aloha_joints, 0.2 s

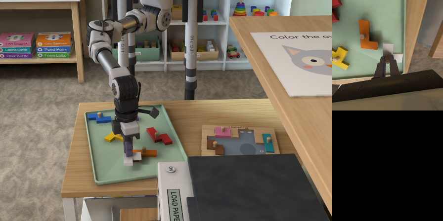R joints 36 96 -99 63 -80 84 -86, 892 -52 74, 1 0 -100, 93 37 1, 12. Torso joints 573. Base. Camera 2071 99 903, -87 -2 -50, -3 100 1
[0.620, 1.676, -1.732, 1.092, -1.403, 1.468, -1.495, 0.11, 0.573, 0.000, 0.000, 0.000]

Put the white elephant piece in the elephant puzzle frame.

[0.626, 1.715, -1.716, 1.165, -1.382, 1.486, -1.343, 0.00, 0.573, 0.000, 0.000, 0.000]
